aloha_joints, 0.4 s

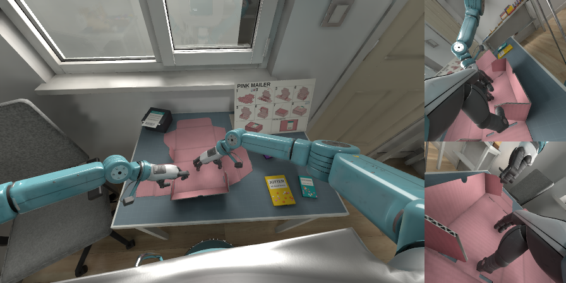R joints 55 22 -81 68 88 -42 -54, 464 -46 17, 2 1 -100, 9 100 1, 83, tips 15 -2 124, 21 96 126, 4 96 125. L joints 59 47 -91 103 86 -26 -38, 387 90 81, 4 -17 -98, -18 97 -17, 27, tips 16 -18 107, 16 -76 108, 6 -44 74. Torso joints 328. Base. Camera 132 -12 655, 60 -9 -80, -15 -99 0
[1.027, 0.822, -1.593, 1.796, 1.502, -0.456, -0.669, 0.28, 0.016, -0.018, 0.107, 0.016, -0.076, 0.108, 0.006, -0.044, 0.074, 0.968, 0.391, -1.416, 1.195, 1.530, -0.734, -0.947, 0.87, 0.015, -0.002, 0.124, 0.021, 0.096, 0.126, 0.004, 0.096, 0.125, 0.328, 0.000, 0.000, 0.000]

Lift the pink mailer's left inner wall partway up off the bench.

[0.975, 0.982, -1.462, 1.764, 1.808, -0.474, -0.957, 0.28, 0.016, -0.018, 0.107, 0.017, -0.076, 0.108, 0.006, -0.044, 0.074, 0.973, 0.360, -1.441, 1.150, 1.508, -0.752, -0.926, 0.93, 0.015, -0.002, 0.124, 0.021, 0.096, 0.126, 0.003, 0.108, 0.126, 0.327, 0.000, 0.000, 0.000]
